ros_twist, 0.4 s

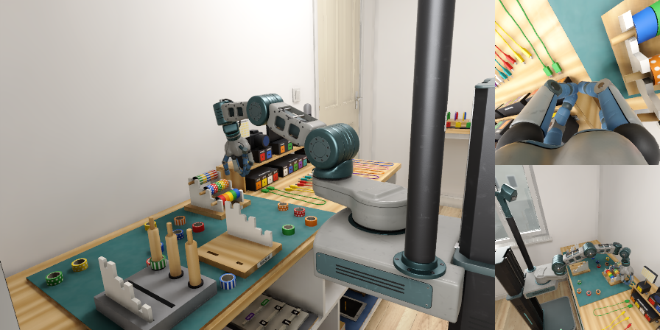R 714 -270 897, 0 -29 -96, 96 25 -7, 71, tips 0 -10 158, 13 0 159, 0 80 160, -13 0 159. Base. Camera -181 799 1294, 61 -75 -26, -78 -62 -7

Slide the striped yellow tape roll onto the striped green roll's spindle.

twist: {linear: {x: 0.036, y: 0.010, z: -0.119}, angular: {x: 0.00, y: 0.00, z: 0.00}}
gripper: {position: 0.081}
thumb: {thumb_x: 0.000, thumb_y: 0.000, thumb_z: 0.000}
index: {index_x: 0.000, index_y: 0.000, index_z: 0.000}
middle: {middle_x: 0.000, middle_y: 0.021, middle_z: -0.004}
ring: {ring_x: 0.000, ring_y: 0.000, ring_z: 0.000}
cmd_vel: {linear: {x: 0.000, y: 0.000}, angular: {z: 0.000}}
